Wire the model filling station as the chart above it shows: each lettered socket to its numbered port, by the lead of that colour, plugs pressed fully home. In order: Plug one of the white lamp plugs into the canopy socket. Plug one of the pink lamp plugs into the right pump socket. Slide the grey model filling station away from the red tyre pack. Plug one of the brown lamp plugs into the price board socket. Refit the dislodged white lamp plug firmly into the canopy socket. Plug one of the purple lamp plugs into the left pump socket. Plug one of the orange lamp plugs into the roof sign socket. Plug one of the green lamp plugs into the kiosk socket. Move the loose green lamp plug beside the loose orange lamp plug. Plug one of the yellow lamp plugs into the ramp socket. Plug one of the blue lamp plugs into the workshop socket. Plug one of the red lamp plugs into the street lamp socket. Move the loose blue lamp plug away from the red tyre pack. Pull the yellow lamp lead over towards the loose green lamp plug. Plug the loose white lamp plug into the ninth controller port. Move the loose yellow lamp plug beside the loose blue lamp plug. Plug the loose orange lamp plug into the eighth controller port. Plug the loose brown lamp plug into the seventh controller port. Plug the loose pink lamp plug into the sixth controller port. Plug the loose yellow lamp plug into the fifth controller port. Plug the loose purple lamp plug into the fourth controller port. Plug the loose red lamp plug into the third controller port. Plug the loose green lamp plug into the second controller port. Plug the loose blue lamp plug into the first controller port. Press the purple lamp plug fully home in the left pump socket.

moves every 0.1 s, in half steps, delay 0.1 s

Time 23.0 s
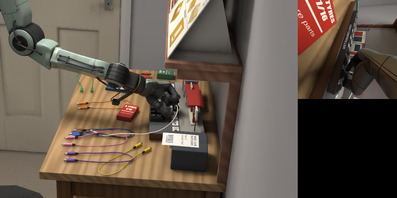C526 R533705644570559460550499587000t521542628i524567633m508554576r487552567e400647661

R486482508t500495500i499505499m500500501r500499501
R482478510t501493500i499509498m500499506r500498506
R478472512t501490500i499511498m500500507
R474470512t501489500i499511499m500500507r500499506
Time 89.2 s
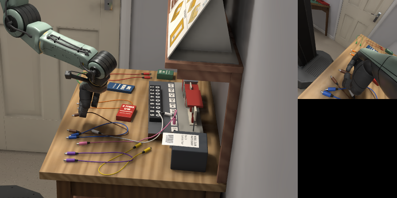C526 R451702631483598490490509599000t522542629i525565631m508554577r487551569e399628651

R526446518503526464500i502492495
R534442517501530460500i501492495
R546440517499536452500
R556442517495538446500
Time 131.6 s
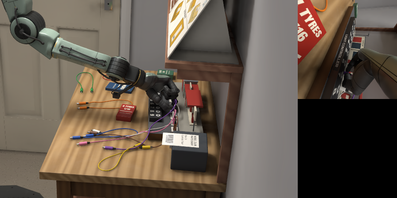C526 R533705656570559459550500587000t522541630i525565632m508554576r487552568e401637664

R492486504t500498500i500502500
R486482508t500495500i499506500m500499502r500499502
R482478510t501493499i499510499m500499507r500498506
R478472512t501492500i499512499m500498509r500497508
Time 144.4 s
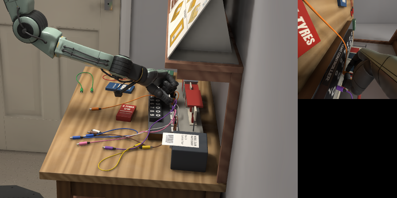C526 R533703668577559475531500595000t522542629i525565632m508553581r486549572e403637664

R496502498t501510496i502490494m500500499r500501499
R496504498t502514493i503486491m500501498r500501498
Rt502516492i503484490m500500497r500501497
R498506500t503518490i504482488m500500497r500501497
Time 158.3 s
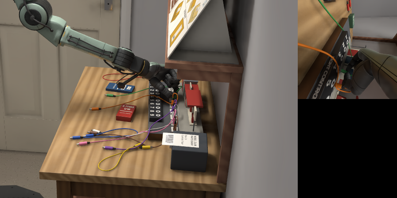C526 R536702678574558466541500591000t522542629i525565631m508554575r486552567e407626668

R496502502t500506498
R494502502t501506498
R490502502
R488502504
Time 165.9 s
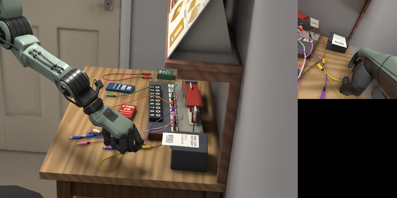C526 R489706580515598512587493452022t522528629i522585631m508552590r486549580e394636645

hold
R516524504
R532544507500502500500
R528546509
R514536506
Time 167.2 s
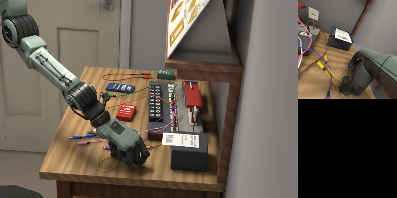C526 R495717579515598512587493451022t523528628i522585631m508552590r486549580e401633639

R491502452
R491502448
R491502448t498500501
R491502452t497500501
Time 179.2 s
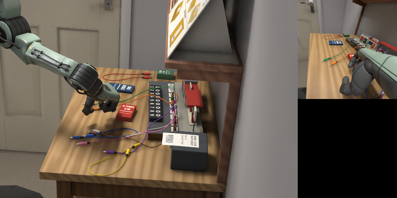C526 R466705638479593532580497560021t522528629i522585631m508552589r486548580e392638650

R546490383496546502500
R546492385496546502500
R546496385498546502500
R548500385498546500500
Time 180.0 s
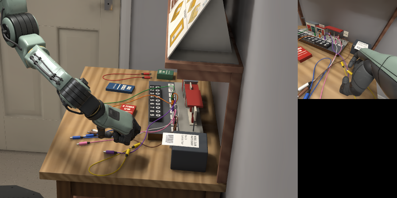C526 R486704591499592538600501500021t522528629i522585631m508552589r486548580e403628629

R519514466498514500500
R510508484
R504504496
hold
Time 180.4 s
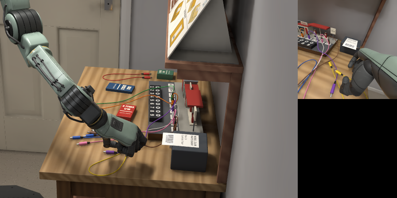C526 R490707583504592538599501488021t522528629i522585631m508552589r486548580e407623622

hold
hold
R506514510498500498500t500501500i500498500
R510526522t500505500i501495500
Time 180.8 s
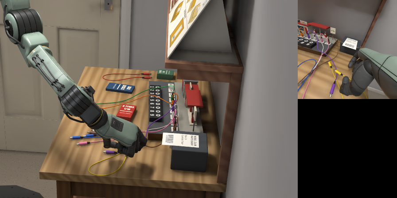C526 R490707583504593538599500488021t522528629i522585631m508552589r486548580e407623623

R513532528i501495500
R512530524i501495500
R506530516i500495500
R502528506t500501500i500495500
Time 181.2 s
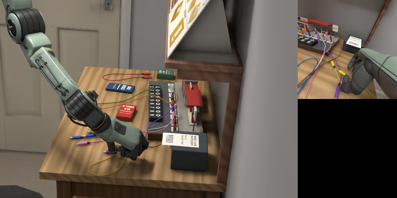C526 R493714588505593537599500488013t522533629i524579631m508552589r486548580e410623623

R500516500t500502500i501495500
R500506500t500503500i501495500
R500500500t500504500i501495500
Rt500504500i500495500
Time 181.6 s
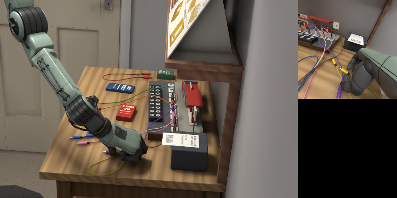C526 R493717588505593537599499488007t522535629i524572631m508552589r486548580e411621622

Rt500504500i500495500
Ri500495500
Rt500504500i501495500
Rt500504500i501495500
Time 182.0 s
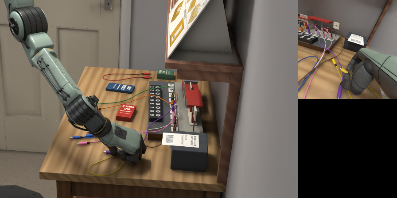C526 R493717588505593537599499488001t522539629i525567631m508552589r486548580e411621622

Rt500501499i500499499
Rt500503498i500497498m500500498r500500498
Rt500503497i500497497m500499496r500500496
Rt501505498i501496498
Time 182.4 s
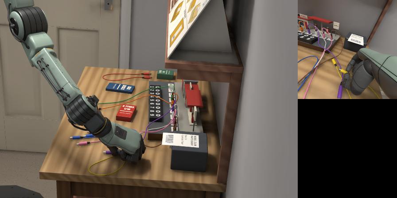C526 R493717588505593537599499488000t522541629i525565631m508552588r486548579e411621622

Rm500500496r500500496
Rm500500496r500500497
Rm500500496r500500497
Rm500500496r500501497
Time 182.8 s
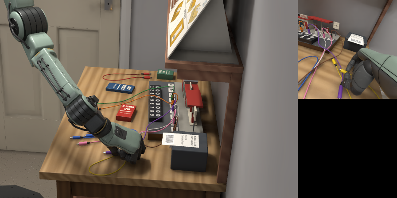C526 R493717588505593537599499488000t523542629i525565631m508552583r487548574e411621622

Ri501494497r500501497
R500492500t500507497i501492496m500501497r500501497
R500484504
R500484522t501508497m500501497r500501498
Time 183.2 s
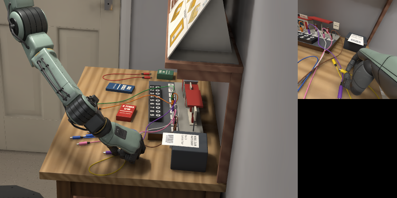C526 R493716588505593537599499488000t522541629i525565631m508552579r486549571e411622622

R501484544i502492495m500501498
R501482558498498500500
R501480566496498500500m500501499r500502499
R499478572496496500500
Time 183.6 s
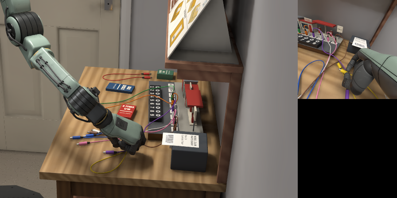C526 R493712596505593536599499488000t523542629i525565631m508553577r486550569e405629633

R497474582494494500500
R496472588492492500500
R492470598490488498500
R488468606486486498500
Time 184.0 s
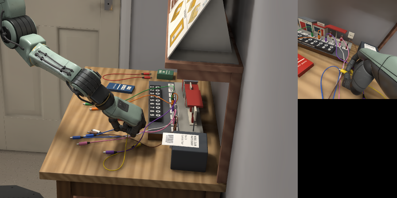C526 R492706616503596529600499493000t523542629i526565631m508554576r486552568e393638652

R482466612482484498500
R478464616482482498500
R474466618480480496500
R470466619476478494500
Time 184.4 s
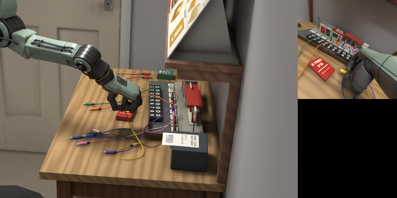C526 R488698641502599515600497506000t523542629i526565631m508554576r486552568e378642665

R470468613474476494500
R472470603474474494500
R474474596474474492500
R476478590474474490500
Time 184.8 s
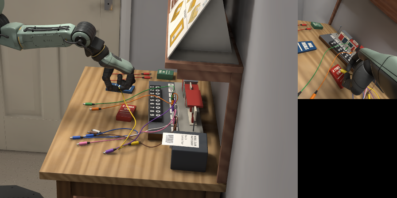C526 R482692661505600497597496522000t523542629i526565631m508554576r486552568e367642669

R478480586474472488500
R481482582474470486500
R489484578470468485500
R495488576468466483500
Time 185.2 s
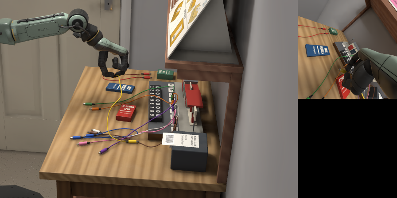C526 R477686682519595474589495546000t523542629i526565631m508554576r486552568e357641666

R515496572466462477500
R541506561461458473500
R573514541463460471500
R598522518471464473500
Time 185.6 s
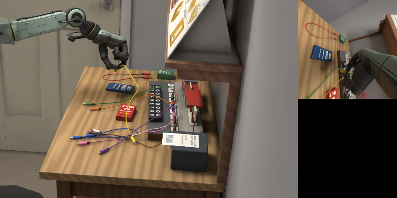C526 R484685696545579458570497571000t523542629i526565631m508554576r486552568e361641664

R612528498480472478500
R616528484486480482500
R616526476490484486500
R613526470492488490500
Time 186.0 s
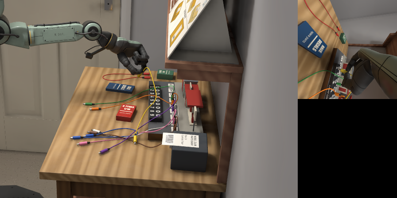C526 R509690696565563457555500584000t523542629i526565631m508554576r486552568e378642670

R607524470496492492500
R596522472498496496500
R576516475
R558510479
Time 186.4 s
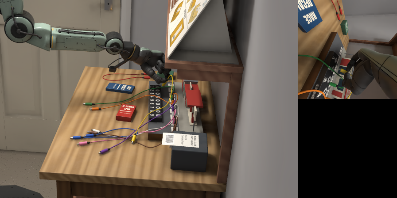C526 R530695691570559459550501586000t523542629i526565631m508554576r486552568e394639672

R536506485
R516504492
R504502496
R502498498500500498500
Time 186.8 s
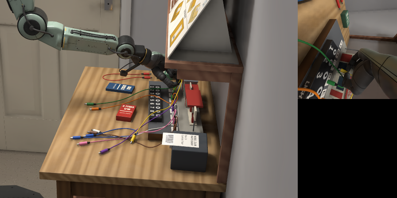C526 R538697688570559459551501586000t523542629i526565631m508554576r486552568e403637673

R500500498
hold
hold
hold
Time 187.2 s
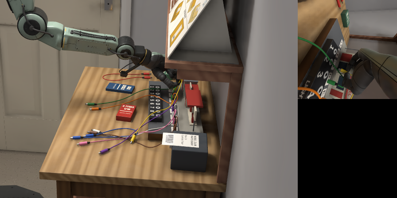C526 R538697688570558459551500586000t523542629i526565631m508554576r486552568e403637673

hold
R498512502
R494524502
R496524502i500492496
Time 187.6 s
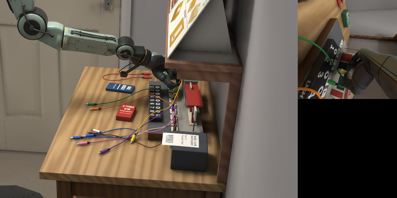C526 R538698688570558459551500586000t523542629i526565631m508554576r486552568e403636673

R498516502t500507497
R498508502i501493496
R498506502
R496504500
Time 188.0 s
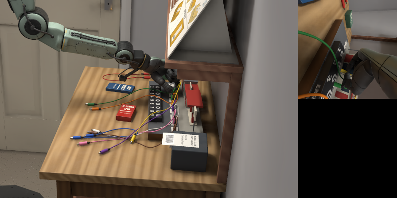C526 R537702688570558459551500586000t522542629i525565632m508554576r486552568e404636673

R496500500
R494500502
R494500504t501506497
R492500504
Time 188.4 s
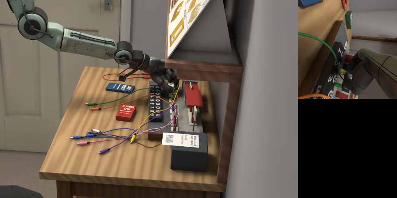C526 R537702689570558459551500586000t522542629i525565632m508554576r486552568e403637673

R488498504
R486500504
R488500504
hold
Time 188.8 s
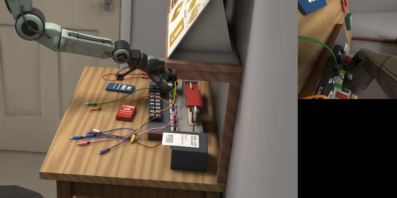C526 R534702690570558459550500586000t522542629i525565632m508554576r486552568e401637673

hold
hold
R500500500
hold
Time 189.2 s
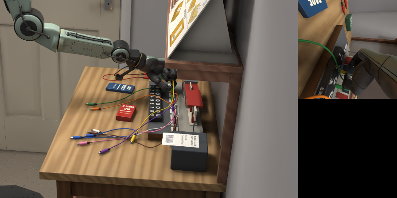C526 R534702690570558459551500586000t522542629i525565632m508554576r486552568e400638673

hold
R500502500t502508496i502491495r500499500
R498502500t502512494i503488492m500500501
R498504500i503488493
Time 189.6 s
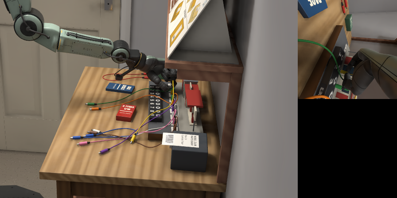C526 R534702690570558459551500586000t522542629i525565632m508554576r486552568e400638673

Rt502514493i503486491
R498506500t503516492i502484490m500500499
R496508498t503518490i498483488
R498506498t505520489i503480486
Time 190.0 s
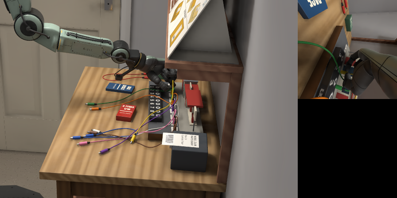C526 R533702690570558459551500586000t520542629i526565632m508554577r486551568e400638673

Rt505522488i505478484
hold
hold
R500506498
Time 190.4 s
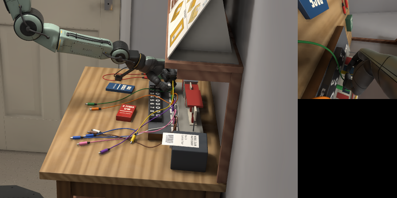C526 R533702690570558459551500586000t520542629i525565633m508554576r486551568e400638673

R500508498
R498510498
R496514498
R496518496
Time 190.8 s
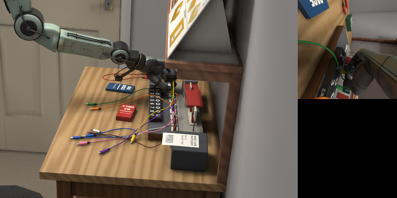C526 R533702690570558459551500586000t520542629i525565633m508554576r486551568e400637673

R496520496
R496520496
R494520498
hold
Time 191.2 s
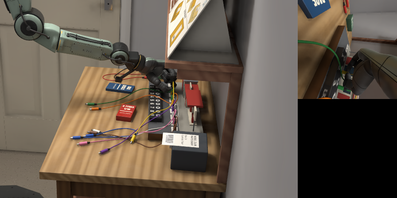C526 R533704690571558459551500586000t520542629i525565633m508554576r486551568e401637673

hold
R498506498500500502500
R500500500t504514492i503487489m500499503r500499502
R500500500500500500500t503499499i500505497m500499507r500498507
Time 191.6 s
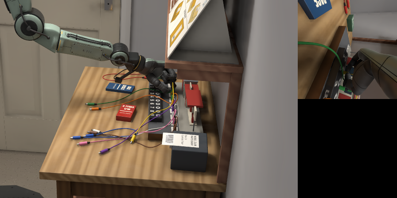C526 R533704690570558459551500586000t520543629i525565633m508554576r486551568e401637673

Rt502490498i497518498m500497510r500498510
R494494502t502484501i497520498m500499509r500498509
R490486506t501483502i498515500m499500507
R486482508t501488502i500505500
